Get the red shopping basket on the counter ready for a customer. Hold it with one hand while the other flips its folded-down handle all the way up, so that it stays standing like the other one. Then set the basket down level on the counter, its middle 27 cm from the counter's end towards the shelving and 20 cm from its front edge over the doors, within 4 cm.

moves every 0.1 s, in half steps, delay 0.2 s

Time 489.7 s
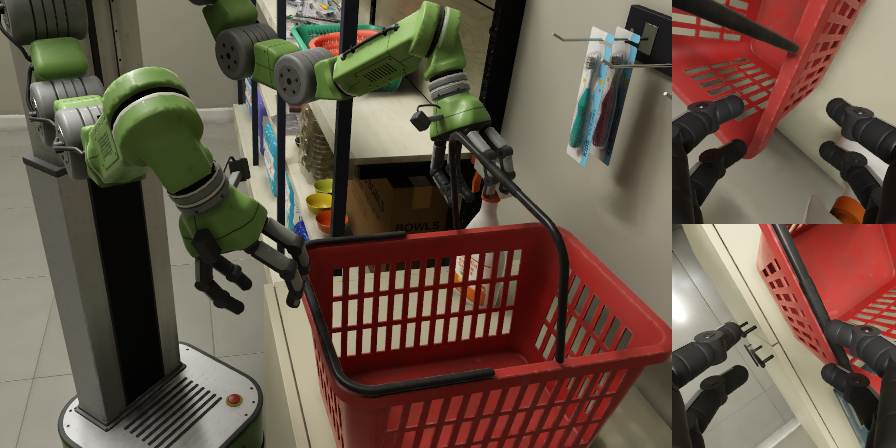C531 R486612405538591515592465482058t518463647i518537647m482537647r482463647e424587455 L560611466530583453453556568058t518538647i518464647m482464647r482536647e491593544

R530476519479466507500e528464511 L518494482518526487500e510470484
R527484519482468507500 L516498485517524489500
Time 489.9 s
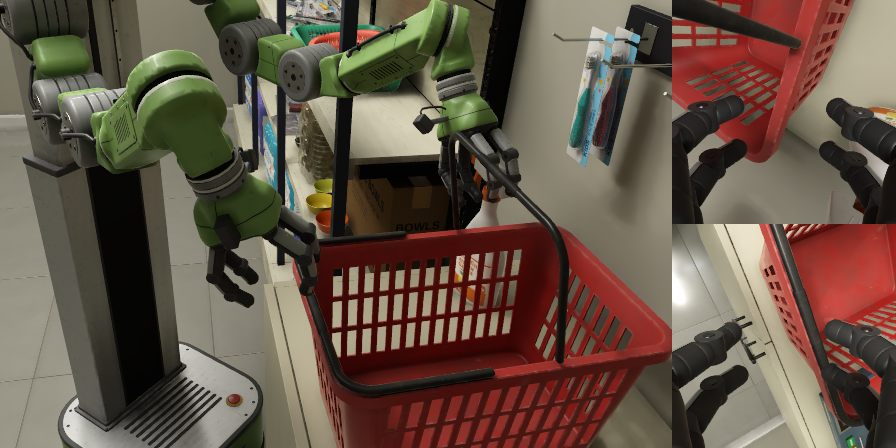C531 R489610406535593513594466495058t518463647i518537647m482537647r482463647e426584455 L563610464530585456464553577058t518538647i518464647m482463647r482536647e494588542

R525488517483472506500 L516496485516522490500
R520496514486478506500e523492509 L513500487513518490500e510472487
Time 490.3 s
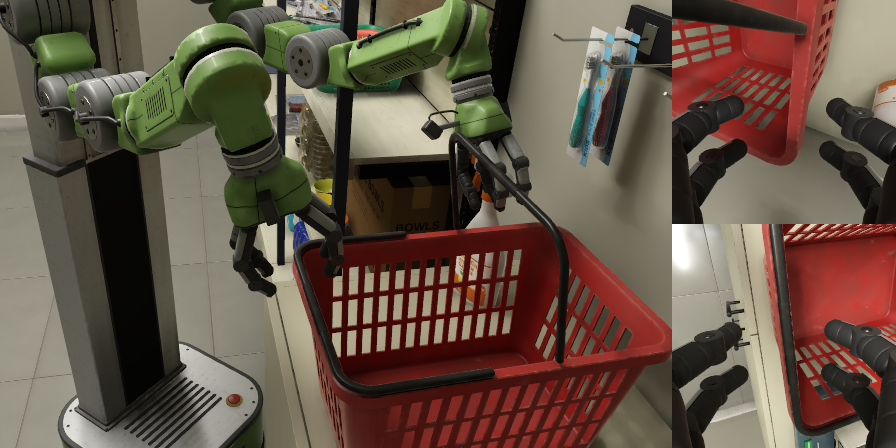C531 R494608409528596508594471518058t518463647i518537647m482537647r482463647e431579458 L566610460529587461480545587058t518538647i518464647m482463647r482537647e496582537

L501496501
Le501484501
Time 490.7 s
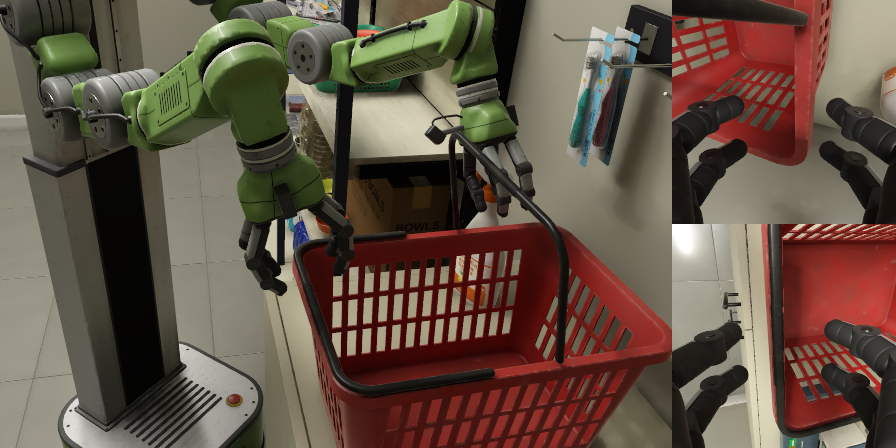C531 R496608409527596507593472524058t518463647i518537647m482537647r482463647e432579459 L567611459530588462485543589058t518538647i518463647m482463647r482537647e497579536

hold
hold
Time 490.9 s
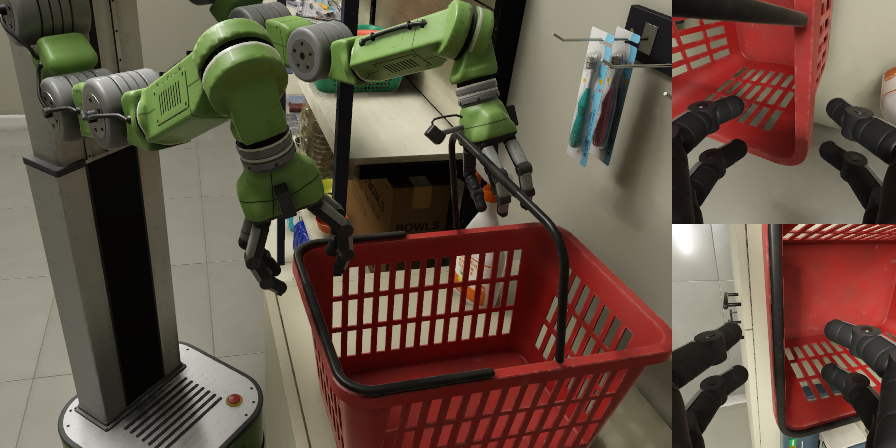C531 R495608409527596507593472523058t518463647i518537647m482537647r482463647e432579459 L567611459530588462485543589058t518538647i518463647m482463647r482537647e497579536

hold
R496496507 L499496507
L497496508
hold
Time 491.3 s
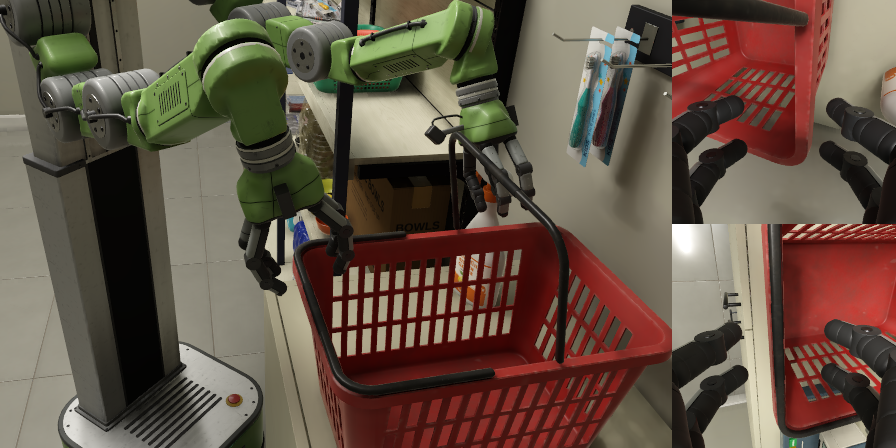C531 R496608409527596507593472523058t518463647i518537647m482537647r482463647e432579459 L567611459530588462485543589058t518538647i518463647m482463647r482537647e497579536

R500498506
hold
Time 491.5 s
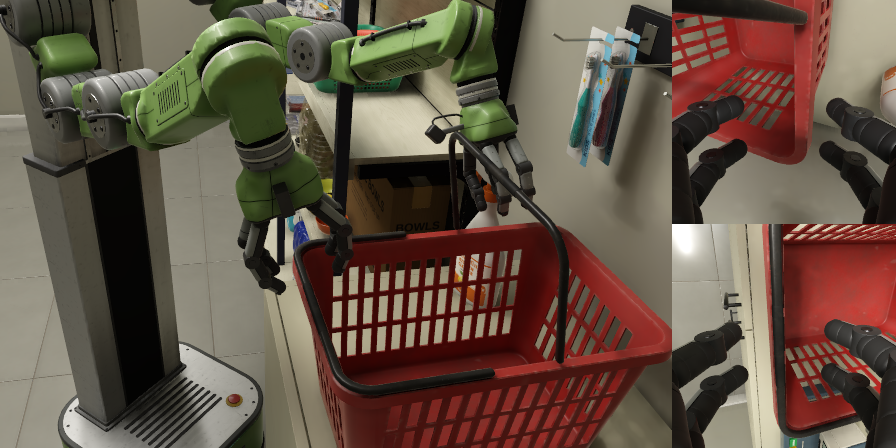C531 R495608410527596507593472523058t518463647i518537647m482537647r482463647e432579459 L567610460530588462485544589058t518538647i518463647m482463647r482537647e497580537

Rt500503500i500497500m500497500r500503500 L497504503t500497500i500503500m500503500r500497500
R500502503500500503500t500509500i500492500m500492500r500508500 L499524501t500495500i500505500m500505500r500495500
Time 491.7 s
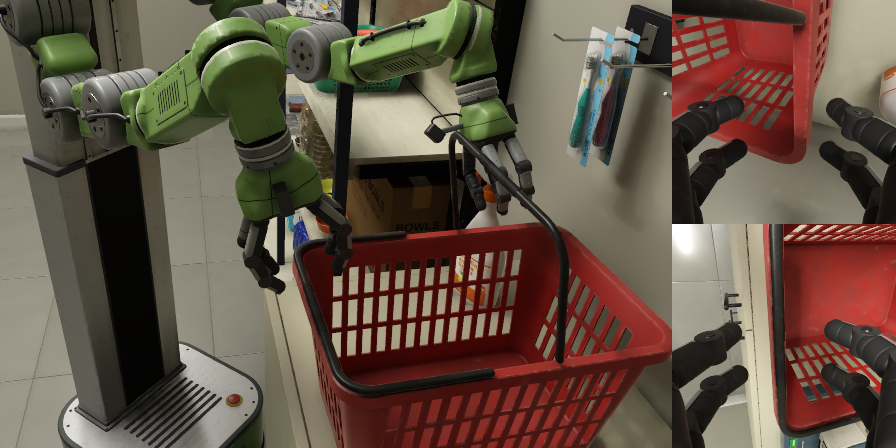C531 R495608410527596507593472523058t518463647i518537647m482537647r482463647e432579459 L567610460530588462485544589058t518538647i518463647m482463647r482537647e497580537

R501508504t500512500i500488500m500488500r500512500 L500550500t500495500i500505500m500505500r500495500
R506516506499500507500t500512500i500488500m500488500r500512500 L500572497t500495500i500505500m500505500r500495500
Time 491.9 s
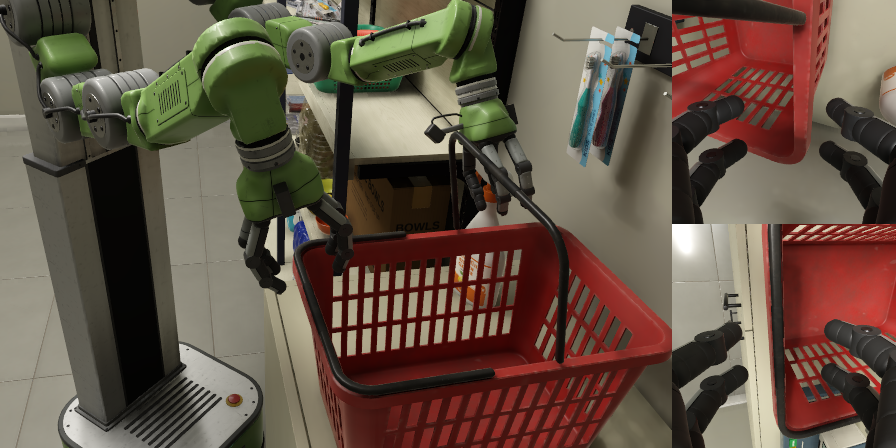C531 R495608410526596507593473523052t518466647i518534647m482534647r482466647e432579459 L567612459530588462485544589053t518535647i518466647m482466647r482534647e497580537

R506520506496500510500t500504499i500494499m500494499r500506499 L500580494500502500500t500494500i500505500m500505500r500495500
R507522504496500516500t500516495i500478493m500478493r500522493 L501574493t500494500i500506500m500506500r500494500
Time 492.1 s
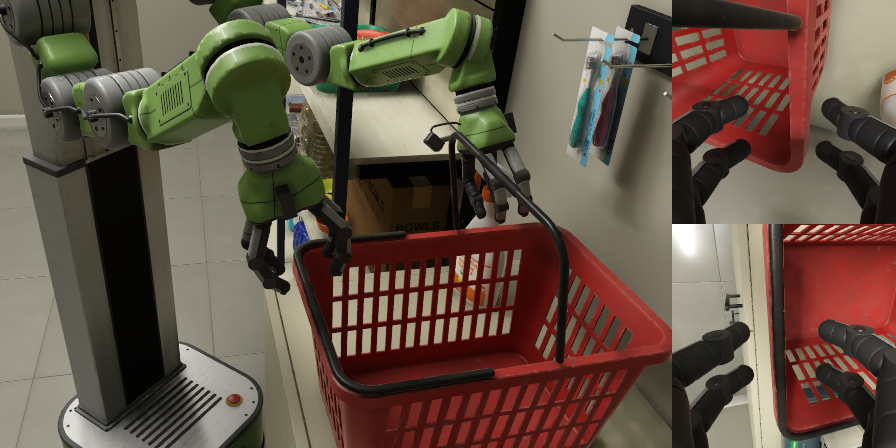C531 R496609410526596507594474523040t518473647i518528647m482528647r482472647e433580459 L567617459530588462485543589049t518533647i518468647m482468647r482532647e496583537

R507522504496500516500t500503500i500496500m500496500r500504500 L500562492t500494500i500506500m500506500r500494500
R506522506496500516500t500510497i500486496m500486496r500514496 L499544493t500494500i500506500m500506500r500494500
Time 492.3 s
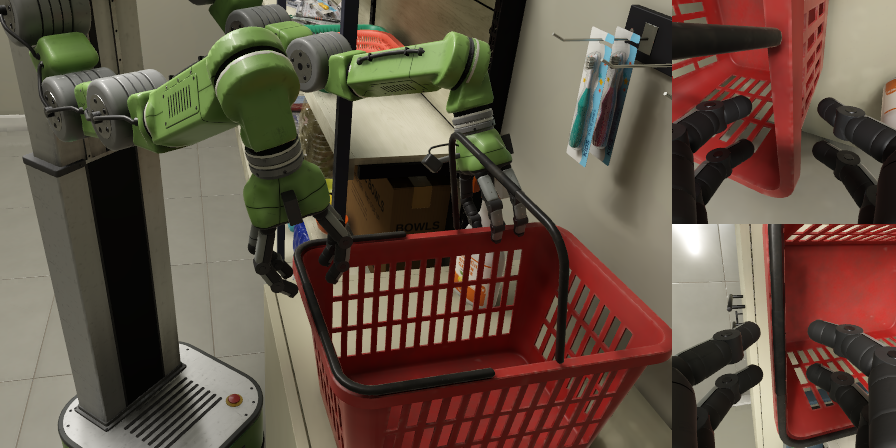C531 R497612410520598505595480524025t518479645i518520645m482520645r482480645e435580459 L568628458529588462486543589040t518528647i518472647m482472647r482528647e496585537

R501520507494502514500t500495502i500507503m500507503r500493503 L499530496t500494500i500506500m500506500r500494500
R500518506497502511500 L499516499t500494500i500506500m500506500r500494500
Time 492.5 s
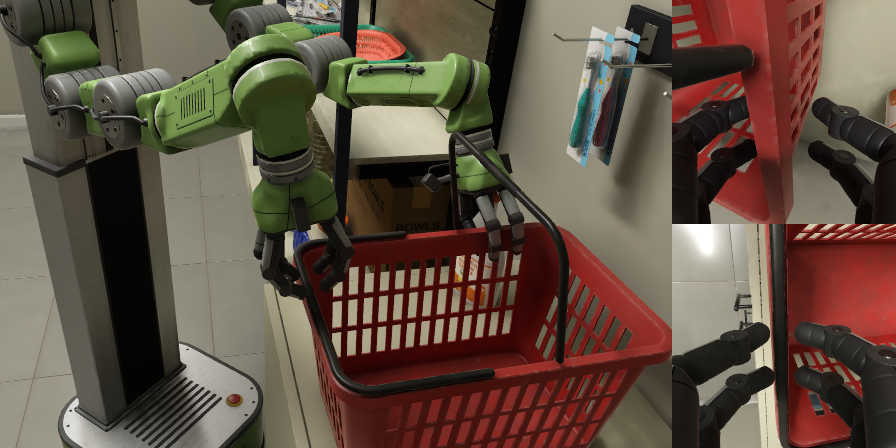C531 R497615410514599504596485524015t518483645i518515644m482515644r482486644e437579460 L568633456529588462486543589033t518524647i518475647m482475647r482525647e496586536

R499516504499500507500 L497508500t500494500i500506500m500506500r500494500
R499512504t500498501 Lt500494500i500506500m500506500r500494500
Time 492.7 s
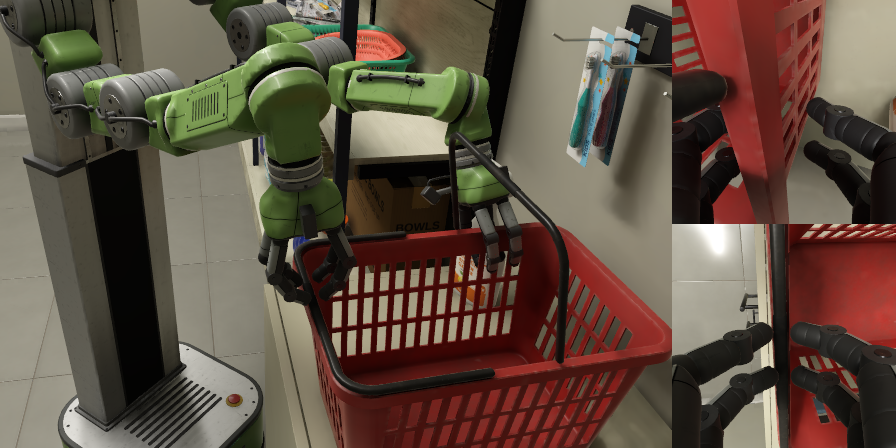C531 R498617410511599503597489524016t518483645i518515645m482515645r482485645e439580460 L568635456529588462486543589028t518521647i518478647m482478647r482522647e496586536

R499510504 L497500503t500494500i500506500m500506500r500494500
Lt500494500i500506500m500506500r500494500
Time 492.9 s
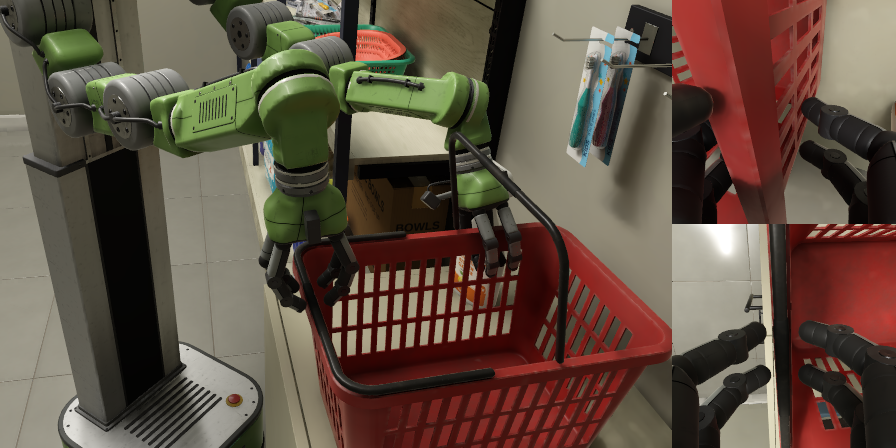C531 R498618410508600503597491524024t518480646i518520646m482520646r482480646e439580460 L568636455529588462486543589020t518518647i518481647m482481647r482519647e496585536

R499502504 L497498506t500494500i500506500m500506500r500494500
Lt500494500i500506500m500506500r500494500
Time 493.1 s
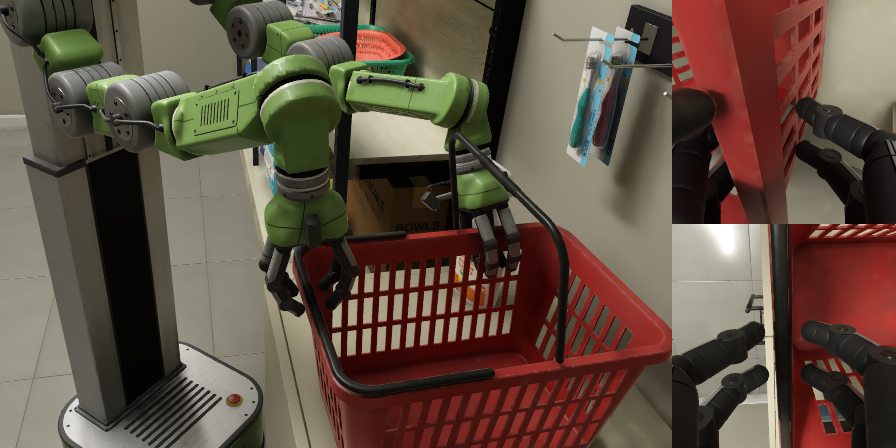C531 R498620410508600503597491524025t518479647i518520646m482520646r482480646e439581460 L568636455529588462486543589011t518513647i518486647m482486647r482514647e496585536

Lt500496500i500506500m500506500r500494500
Lt500500499i500506499m500506499r500494499
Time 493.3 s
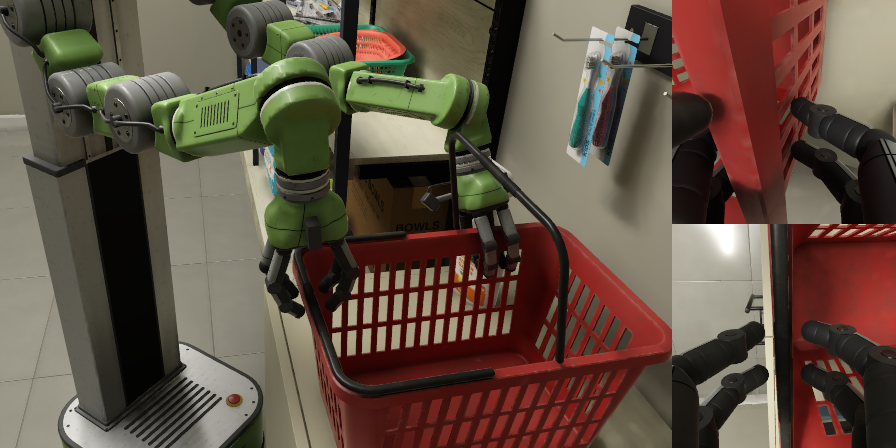C531 R498620410508600503597491524025t518479647i518520646m482520646r482480646e439581460 L568636455529588462486543589006t518511647i518488647m482488647r482512647e496585536

Lt500492497i500510496m500509496r500490496
Lt500478488i500527483m500527483r500472483
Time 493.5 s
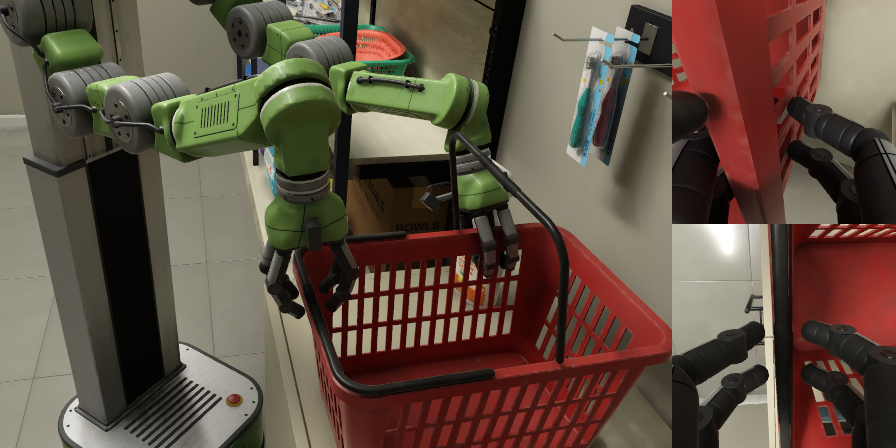C531 R498620410508600502597491524025t518479647i518520646m482520646r482480646e439581460 L568636455529588462486543589002t518509647i518491647m482491647r482509648e496585536

Lt500468479i500540468m500540468r500458467
L496494504t500466476i500544463m500544463r500456463
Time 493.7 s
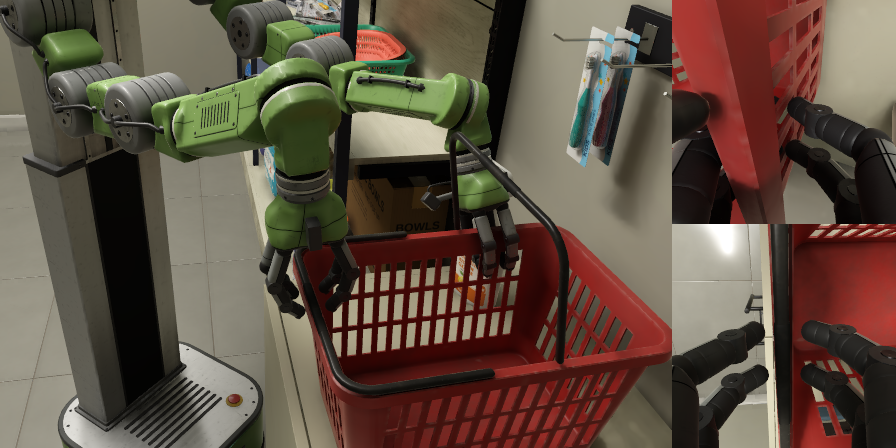C531 R498620410508600503597491524025t518479647i518520646m482520646r482480646e439581460 L568636455529588462486543589000t518508647i518493647m482493647r482508647e496585536

L494492503t500468477
L494492503r500458465
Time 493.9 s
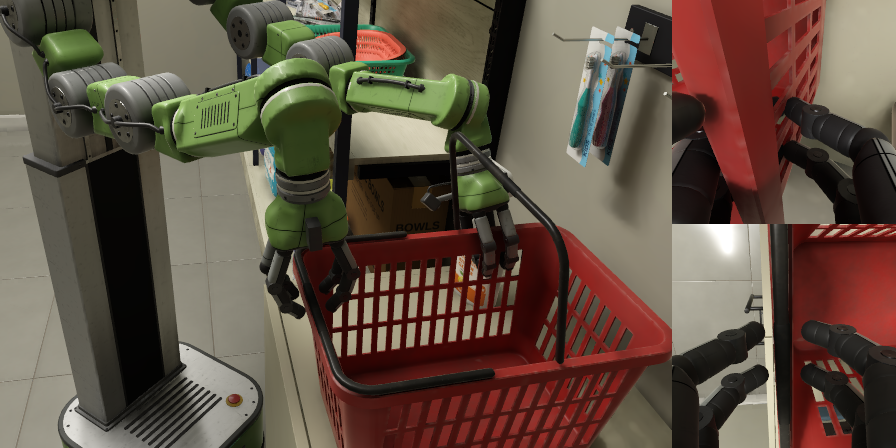C531 R498620410508600503597491524025t518479647i518520646m482520646r482480646e439581460 L568636456529588463486543589000t518506645i518493646m482493646r482506645e496585536

Lt500469478
hold
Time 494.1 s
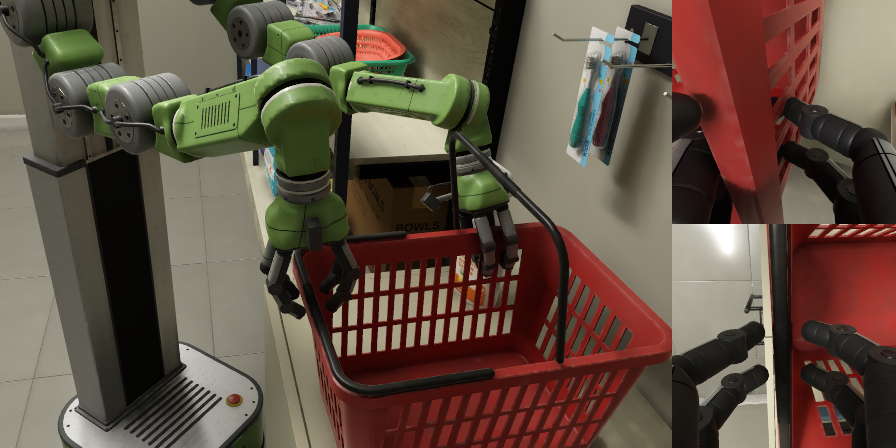C531 R498620410508600503597491524025t518479647i518520646m482520646r482480646e439581460 L568636455529588463486543589000t518506645i518493646m482493646r482506645e496585536

hold
Rt500505500i500495500m500495500r500505500
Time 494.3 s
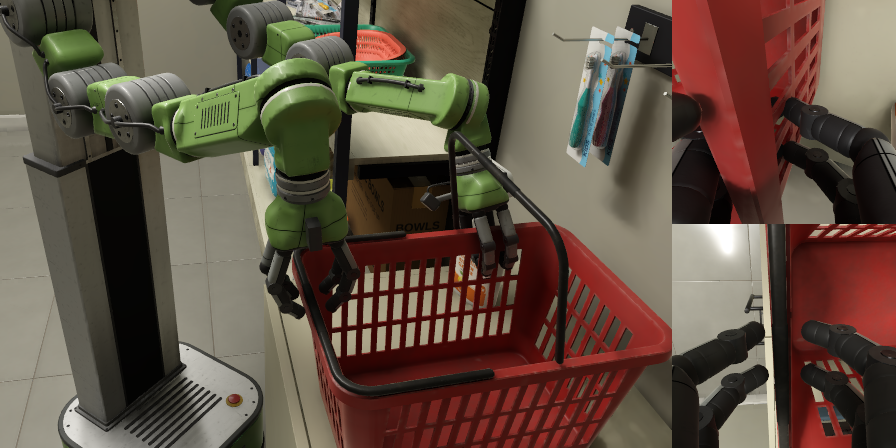C531 R498620410508600503597491524025t518479647i518520646m482520646r482480646e439581460 L568636455529588463486543589000t518506645i518493646m482493646r482506645e496585536

hold
Rt500505500i500495500m500495500r500505500
Rt500505500i500495500m500495500r500505500
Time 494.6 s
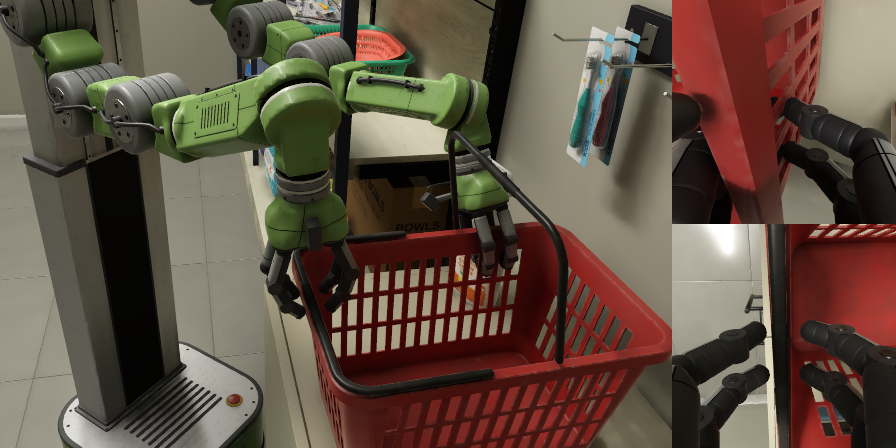C531 R498620410508600503597491524019t518483647i518517647m482517647r482483647e439581460 L568636455529588463486543589000t518505645i518493646m482493646r482506645e496585535

Rt500505500i500495500m500495500r500505500
Rt500499500i500495500m500495500r500501500
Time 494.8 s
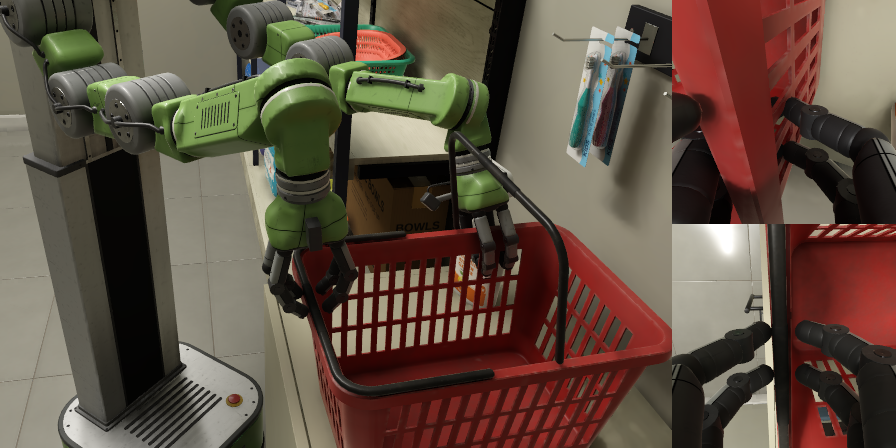C531 R498620410508600502597491524014t518485647i518515647m482515647r482485647e439581460 L568636455529588463486543589000t518505645i518493646m482493646r482506645e496585536

Rt500502499i500498499m500498499r500503499
Rt500507497i500493496m500493496r500509496
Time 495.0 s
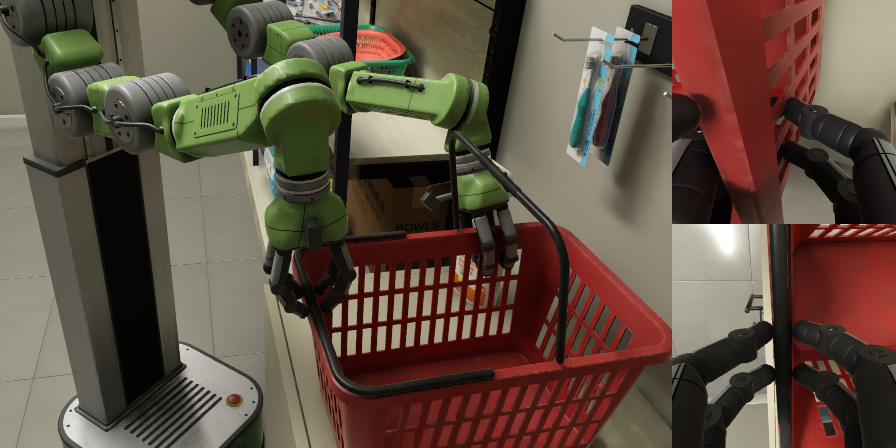C531 R498620410508600503597491524011t518486647i518513646m482513646r482486647e439581460 L568636455529588463486543589000t518506645i518493646m482493646r482506645e496585536

Rt500512496i500488495m500488495r500515494
Rt500512495i500486494m500486494r500516493
hold
R496496504
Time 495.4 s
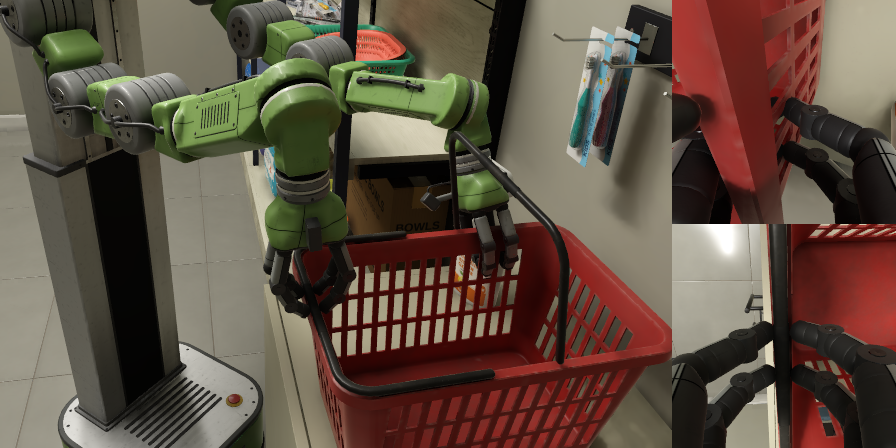C531 R498620410508600503597491524009t518487646i518512646m482512646r482487646e439581460 L568636455529588463486543589000t518505645i518493646m482493646r482506645e496585536

R493492504
R493484504
R493476504500500497500 Lt500469479i500544462m500544463r500458466
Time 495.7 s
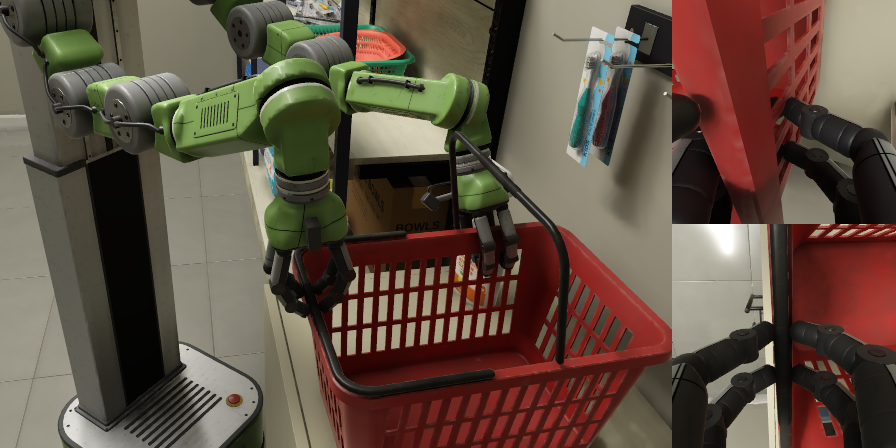C531 R497620410509600503597491524009t518487646i518512646m482512646r482487646e439581460 L568636455529588463486543589000t518505645i518493646m482493646r482506645e496585535

R494470503501500493500t500506498i500491497m500490496r500509497
R494466503503500489500i500490496m500489495r500509497
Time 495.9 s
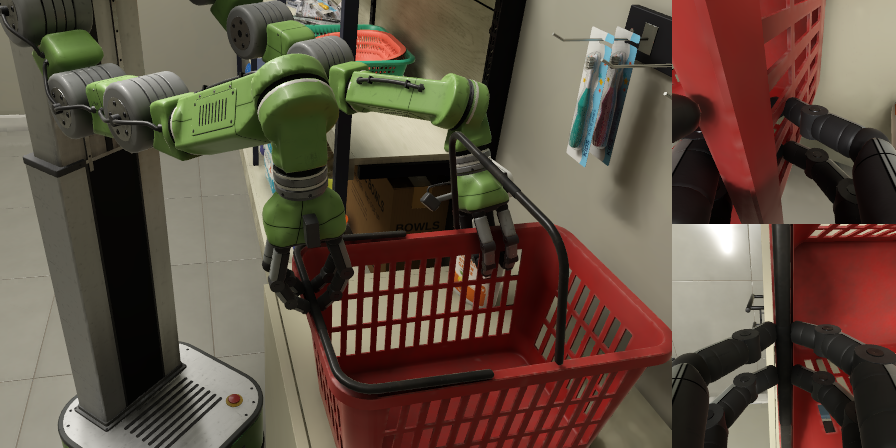C531 R497618410509600503597490524003t518490645i518510645m482509645r482490645e438580460 L568636455529588463486543589000t518506645i518493646m482493646r482506645e496585536

R497462503503500486500t500506498i500488495m500487494r500510496
R500460506504500482500
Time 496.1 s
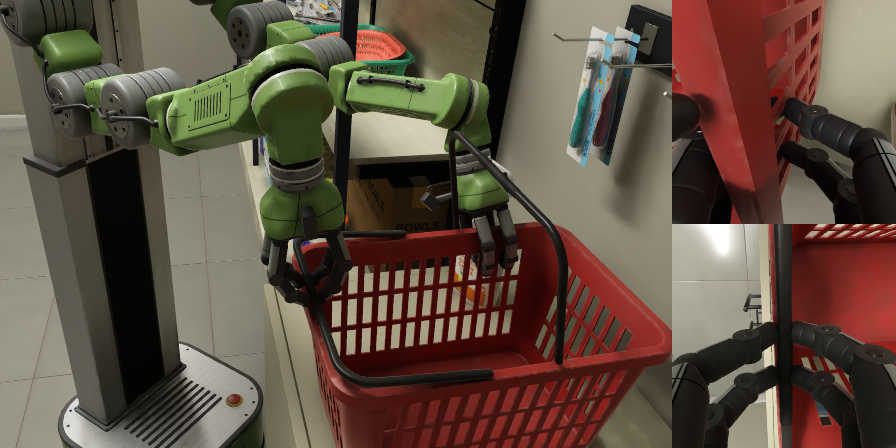C531 R497614410513599504596486524005t518490645i518511646m482510646r482490645e437578460 L568636455529588463486543589000t518505645i518493646m482493646r482506645e496585535

R501458504504502479500
R501464504504502479500
